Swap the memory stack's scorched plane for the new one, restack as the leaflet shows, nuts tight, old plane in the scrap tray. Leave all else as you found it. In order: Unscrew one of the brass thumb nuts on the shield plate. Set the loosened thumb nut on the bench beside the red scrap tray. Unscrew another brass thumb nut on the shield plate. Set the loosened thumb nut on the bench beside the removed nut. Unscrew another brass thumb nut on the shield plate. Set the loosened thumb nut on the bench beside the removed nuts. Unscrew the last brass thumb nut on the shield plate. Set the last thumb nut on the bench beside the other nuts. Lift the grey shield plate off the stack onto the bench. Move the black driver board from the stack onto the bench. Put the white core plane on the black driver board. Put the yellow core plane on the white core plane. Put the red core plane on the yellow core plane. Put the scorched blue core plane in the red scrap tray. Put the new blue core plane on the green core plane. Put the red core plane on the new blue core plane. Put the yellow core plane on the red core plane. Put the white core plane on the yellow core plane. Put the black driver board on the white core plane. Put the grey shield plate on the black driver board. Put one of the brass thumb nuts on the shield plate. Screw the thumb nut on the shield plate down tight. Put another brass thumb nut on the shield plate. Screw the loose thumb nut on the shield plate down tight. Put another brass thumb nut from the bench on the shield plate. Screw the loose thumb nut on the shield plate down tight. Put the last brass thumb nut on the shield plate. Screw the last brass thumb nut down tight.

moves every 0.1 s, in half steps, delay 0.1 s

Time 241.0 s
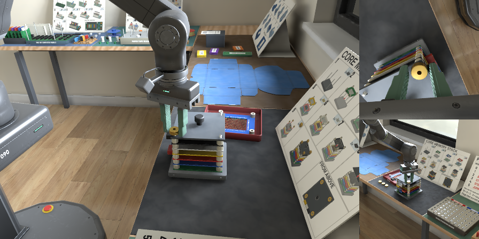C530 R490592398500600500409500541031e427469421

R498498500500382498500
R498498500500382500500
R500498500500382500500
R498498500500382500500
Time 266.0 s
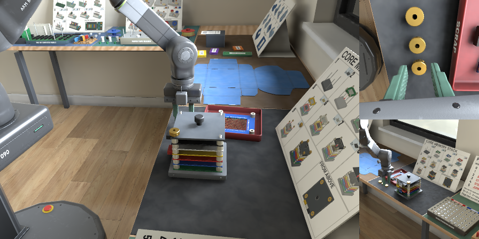C530 R496620453499600500599501486035e440486453

R498516498
hold
hold
R500498498500500498465
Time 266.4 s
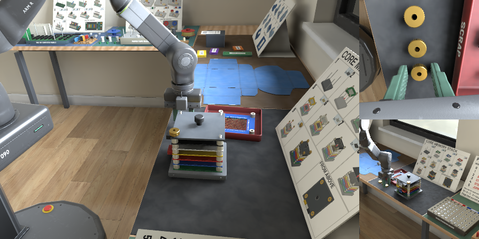C530 R496623453500600500599500486035e442488454

hold
hold
R498498500
hold
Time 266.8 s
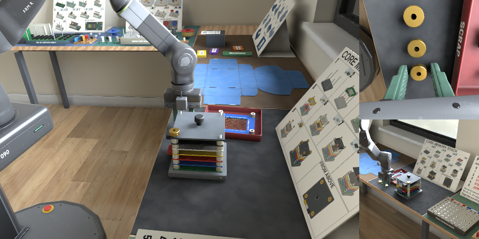C530 R496623453500600500599500486024e442488454

hold
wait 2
R498490498500494500500
R498480498500484500500
R498462498500460500500
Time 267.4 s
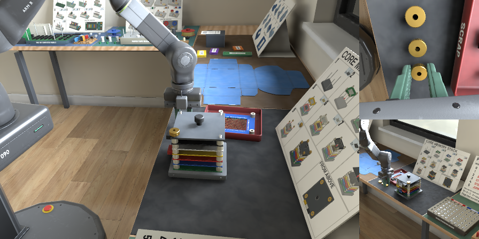C530 R496621453500600500600500491023e441487453

R499446496500430500500
R499434492500408500500
R498428488500396500500
R497426484500390500500
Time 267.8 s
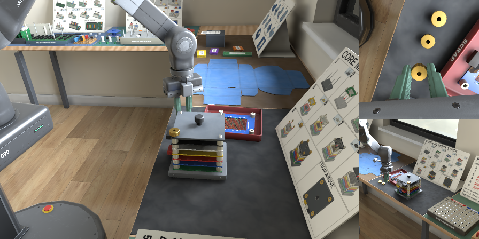C530 R496610452501600500590499544023e437481452

R496426480500388500500
R496428476500388500500
R497430472498388500500
R498432466498388500500
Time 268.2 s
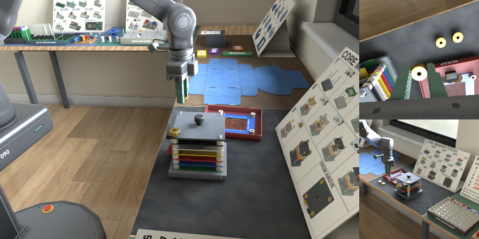C530 R496592447501600500516500599023e427470446

R496432464500390502500
R495434460500390500500
R496436458500388500500
R496440456500388500500
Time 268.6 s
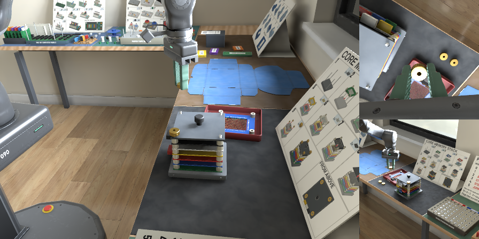C530 R495579440500600500446500584023e422465442

R496446458500388500500
R497458462500388500500
R498470468500388500500
R497486472500388500500
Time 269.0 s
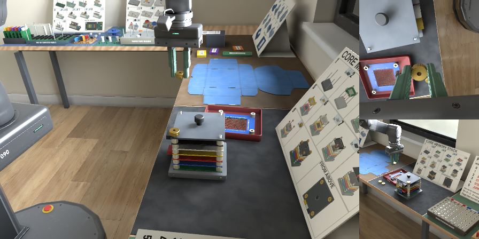C530 R495568430499600500400499504023e416461436

R495498474500388498500
R496512478500390498500
R497524484500390500500
R498538488500390500500
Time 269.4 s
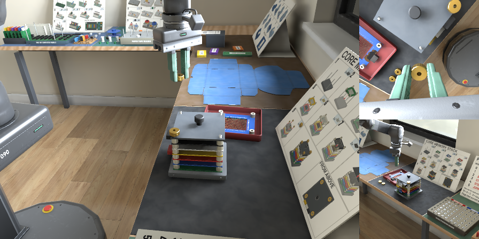C530 R494571426499600500430500429023e417461434

R499546492500396500500
R497538494500422498500
R498528498500450498500
R498512500500474500500
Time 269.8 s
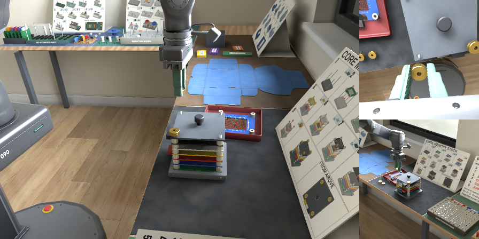C530 R494579424500600500479500402023e421464434

R498502500
hold
hold
R498514498
R498532498
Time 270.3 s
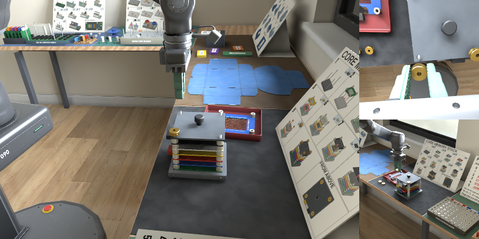C530 R494580424500600500486499401023e422464434

R498544500
R500546500
R500534500
R498518500502508498500
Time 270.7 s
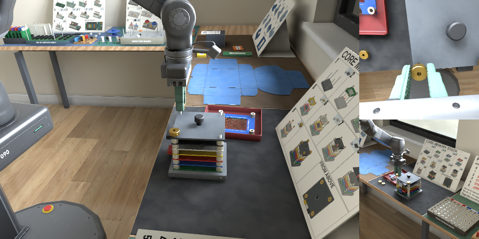C530 R494591424499600499486499401023e427469435

R498506500502548498500
R496502499500594500500
R496500501500614502500
R496500501500618500500
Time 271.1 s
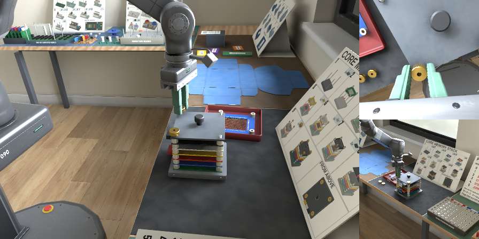C530 R494592424500600500434500425023e428469435

R498502500500620500500
R498502500502620500500
R498500502502620500500
R498500502500620500500
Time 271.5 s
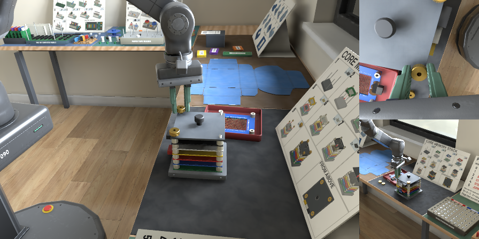C530 R494592424500600500400500505023e428469435

R498500502500618500500
R500500502500618500500
R500500502500620500500
R500500502500620500500
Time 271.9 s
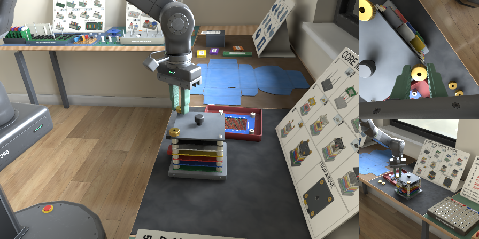C530 R494592424500600500442500581023e428469435

R502500502502618498500
R502500502500618498500
R502500500500620500500
R502500500500620498500
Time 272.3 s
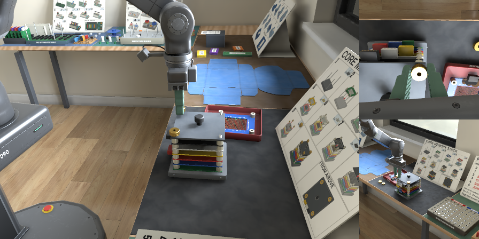C530 R494592425499600500516500599023e428469435

R502500500500620498500
R502500500500618498500
R502500498500618498500
R502500498500620498500
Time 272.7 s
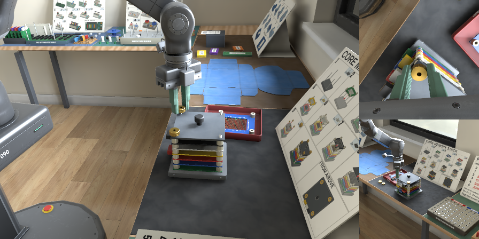C530 R494592425500600500592500539023e428469435

R502500498500620500500
R500500498500620500500
R500500498500620500500
R499500496498618500500
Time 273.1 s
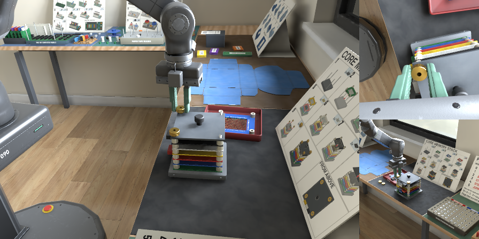C530 R494592425500600500587500452023e428469435

R499500496498618500500
R497500496500610500500
R498500498500568500500
R498500498500524500500
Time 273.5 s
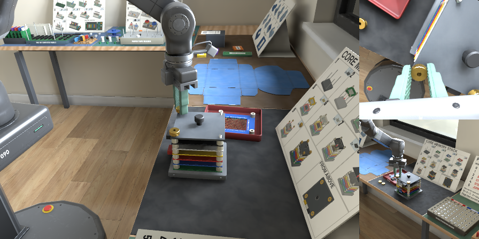C530 R494592425500600500533500405023e428469435

hold
hold
R498500498500498500510
R498500498500488500508
R498500498500446500500
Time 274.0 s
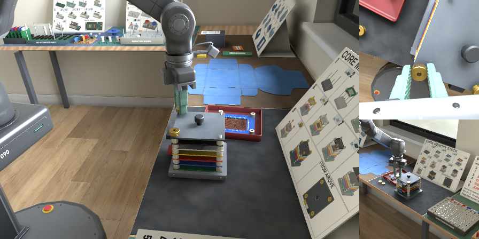C530 R494592425500600500532500405023e428469435

R498498498500404500500
R498496498500386500500
R498496500500384500500
R498498500500382500500
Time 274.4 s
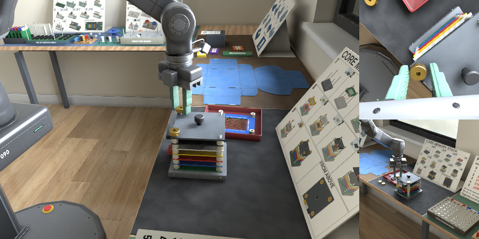C530 R494592424500600500580500440031e428469435

R498498500500382500500
R498498498502382500500
R498498498502382500500
R498498498500384500500
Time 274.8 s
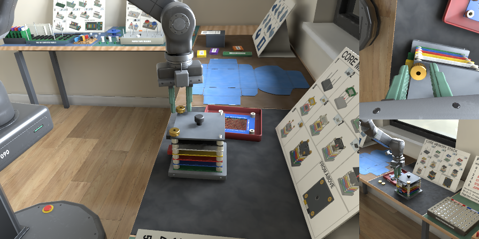C530 R494592425500600500597500524031e428469435

R498500500500384500500
R498500500500382500500
R498498498500382500500
R498498498500382500500
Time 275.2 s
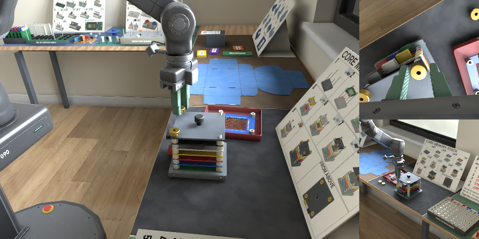C530 R494592424500600500532500595031e428469435

R498498500502382500500
R498498500502382500500
R498498498500382498500
R498498498500382498500
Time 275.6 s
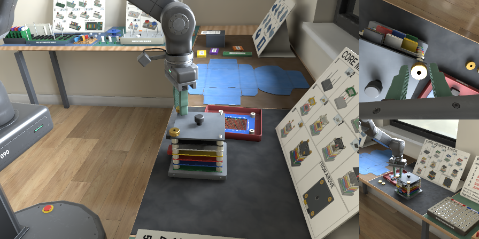C530 R494592424500600500446500584031e428469435

R498498500500384500500
R498500500500384500500
R498500500500382500500
R498498498500382500500
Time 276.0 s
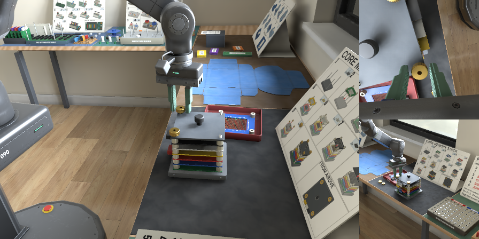C530 R494592425500600500401500512031e428469435

R498498498500382500500
R498498498500382498500
R498498500500382498500
R498498500500382500500
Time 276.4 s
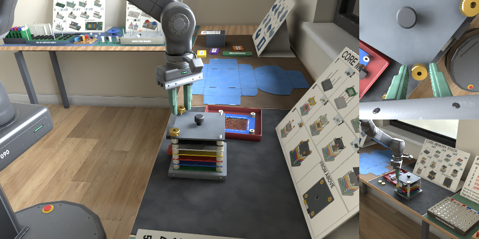C530 R494592424500600500429500430031e428469435

R498500500500390500483
R498500498500430500500
R498498498500480500500
R498498500500544500500
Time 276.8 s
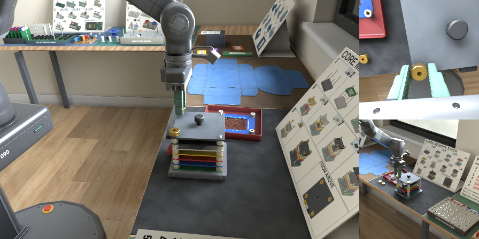C530 R494592424500600500485500401023e428469435

R498498500500594500500
R498498500500614500500
R498498500500618500500
R498498500500620500500
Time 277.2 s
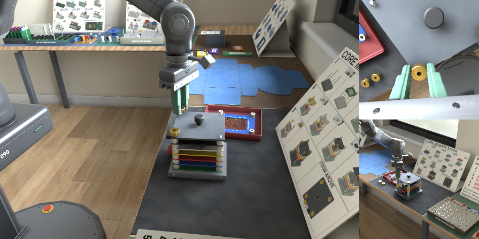C530 R494592424500600500434500425023e428469435

R498498500500620500500
R500498500500618500500
R500498500500618500500
R500498500500618500500
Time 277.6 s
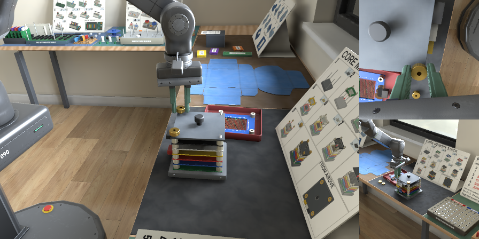C530 R494592424500600500401500516023e428469435

R500498500500618500500
R500498500500618500500
R500498500500620500500
R500498500500620500500
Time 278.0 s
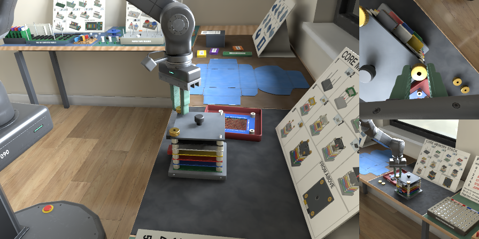C530 R494592424500600500441500581023e428469435

R500498500500618500500
R500498500500618500500
R500498500500618500500
R500498500500618498500
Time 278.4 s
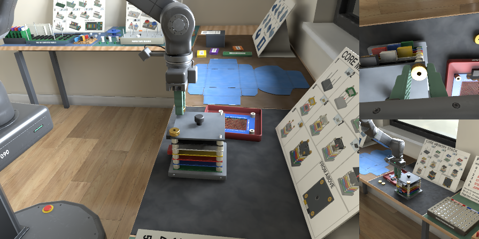C530 R494592425500600500538500593023e428469435

R500498498498618498500
R500498498500618500500
R500498498500620500500
R500498498500620500500
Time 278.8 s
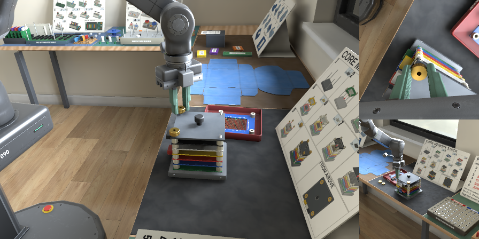C530 R494592425500600500592500539023e428469435

R500498498498618500500
R500498498498618500500
R500498498500618500500
R500498498500618500500
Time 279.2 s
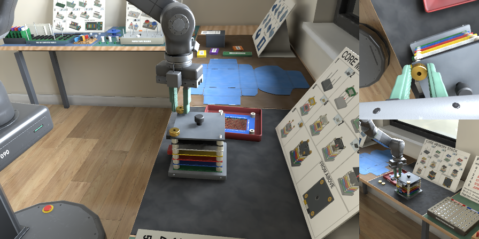C530 R494592425500600500582500442023e428469435

R500498498500610500500
R500498498500570500500
hold
hold
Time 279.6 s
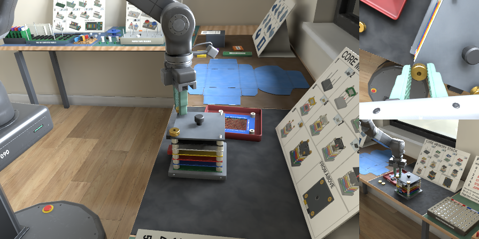C530 R494592425500600500531500405023e428469435

hold
R498498498500498500510
R498498498500488500508
R498498498500446500500
R498498498500404500500
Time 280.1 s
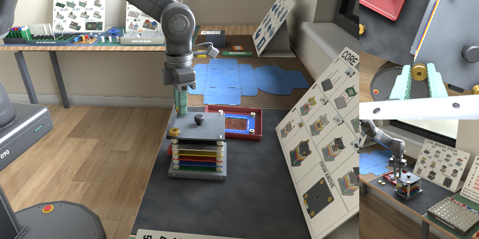C530 R494592425500600500539500408023e428469435

R498498498500386500500
R498498500500382500500
R498498500500382500500
R498498500502382500500
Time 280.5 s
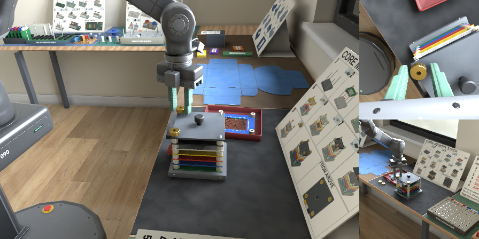C530 R494592425500600500595500469032e428469435

R498498498502382500500
R498498498500384500500
R498498498500384500500
R498500500500382500500
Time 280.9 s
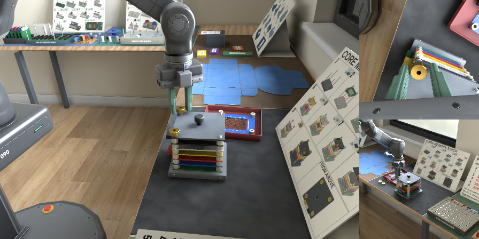C530 R494592424500600500584500554031e428469435

R498500500500382500500
R498498500500382500500
R498498498500382500500
R498498498500382500500
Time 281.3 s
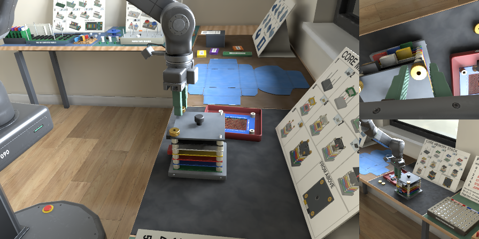C530 R494592425500600500510500599031e428469435

R498498498502382500500
R498498500502382500500
R500498500500384500500
R498498500500384498500
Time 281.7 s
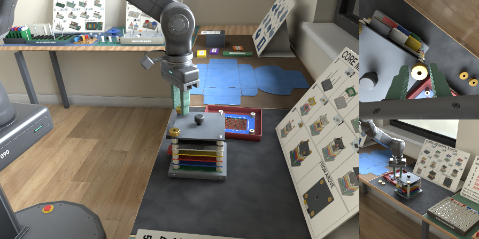C530 R494592425500600500429500570031e428469435

R498500498500382500500
R498498498500382500500
R498498500500382500500
R498498500500382498500
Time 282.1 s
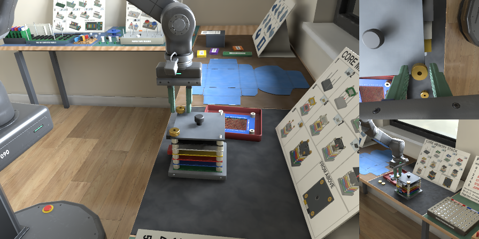C530 R494592424500600500401500489031e428469435

R498500498500382500500
R498498498500382500500
R498498498500382500500
R498498500502390500483
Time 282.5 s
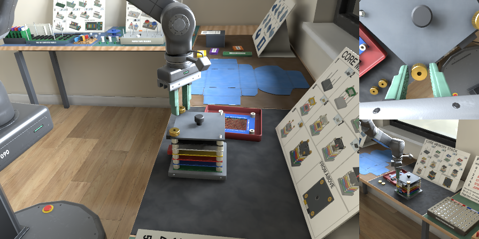C530 R494592424500600500437500422031e428469435

R498498500502430500500
R498498498500482500500
R498498498500544500500
R498500498500594500500
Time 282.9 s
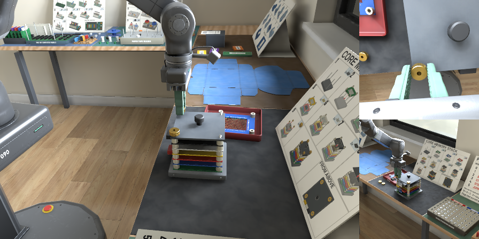C530 R494592425500600500484500401024e428469435

R498500498500614500500
R498500500500618500500
R498500500498618500500
R498500500498618500500
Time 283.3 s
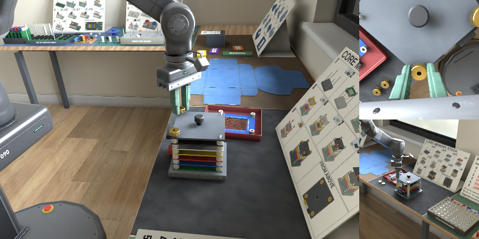C530 R494592424500600500413500451023e428469435

R498500500500618500500
R500500500500618500500
R500500500500620500500
R500500500500620500500
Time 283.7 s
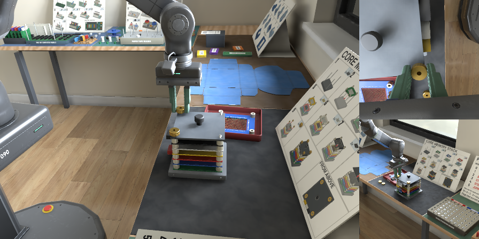C530 R494592424500600500407500538023e428469435

R500500500500618500500
R500500500500618500500
R500500500500618498500
R500500500500618498500
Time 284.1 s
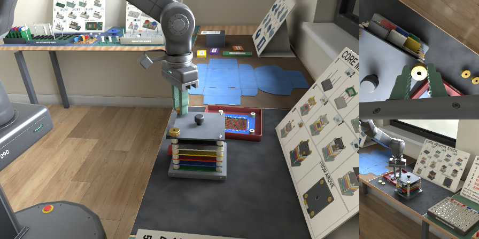C530 R494592425500600500472500596023e428469435

R500500500500620500500
R500500500500620500500
R500500498500618498500
R500500498500618498500
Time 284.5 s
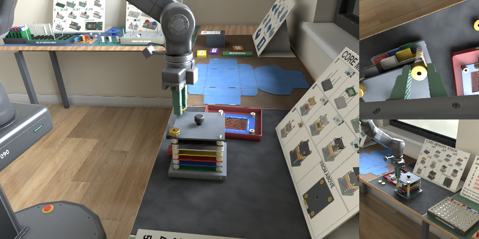C530 R494592425500600500558500582023e428469435

R500500498500618500500
R500500498500618500500
R500500498500620500500
R500500498500620500500
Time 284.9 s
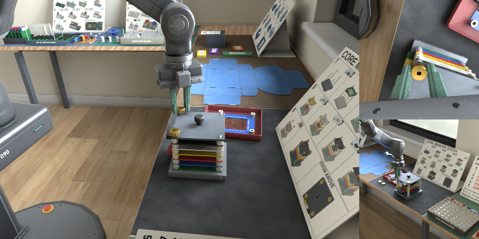C530 R494592425500600500600500506023e428469435

R500500498500618500500
R500500498500618500500
R500500498500618500500
R500500498500610500500
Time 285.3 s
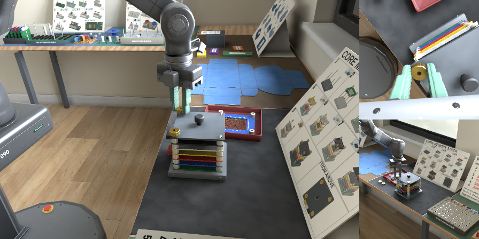C530 R494592425500600500575500434023e428469435

R498498498500570500500
hold
hold
R498498498500500500500
